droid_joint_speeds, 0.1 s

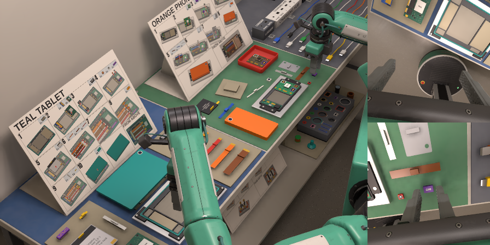R joints -44 67 58 119 -100 106 -155, 339 -588 30, 1 -1 -100, -26 -97 0, 26. L joints 111 51 -86 109 -70 104 -119, 511 246 227, 0 0 -100, 0 -100 0, 110. Torso joints 502. Base. Camera 137 1173 1318, 28 -70 -66, -94 -34 -4

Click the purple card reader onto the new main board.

[-0.01, -0.01, -0.10, -0.02, -0.06, -0.10, -0.01, 0.77, 0.00, 0.00, 0.00, 0.00, 0.00, 0.00, 0.00, 0.00, 0.000, 0.000, 0.000, 0.00]
